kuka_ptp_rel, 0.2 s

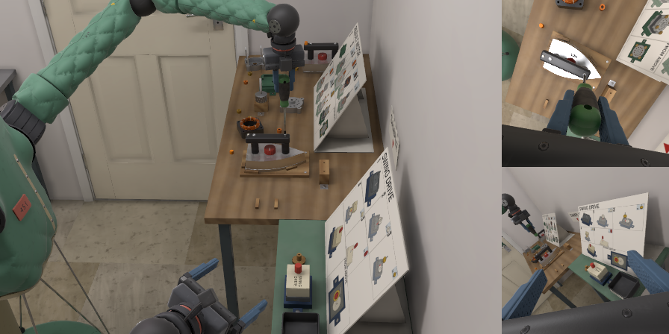R joints 29 56 13 110 -74 70 -8, 709 -487 318, 61 76 -22, 71 -65 -27, 110. L joints 127 40 -118 85 -66 92 133, 854 299 284, -1 6 -100, 100 10 0, 31. Torso joints 504. Base. Camera 757 -1247 1151, -1 80 -60, 100 -3 -5

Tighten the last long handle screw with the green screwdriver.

R: PTP_REL {A1 -0.01, A2 -0.03, A3 -0.06, A4 -0.01, A5 -0.05, A6 -0.03, A7 -0.03}
L: PTP_REL {A1 -1.28, A2 0.97, A3 2.15, A4 0.68, A5 -1.71, A6 -0.24, A7 -21.10}
L: GRIP(21.8)
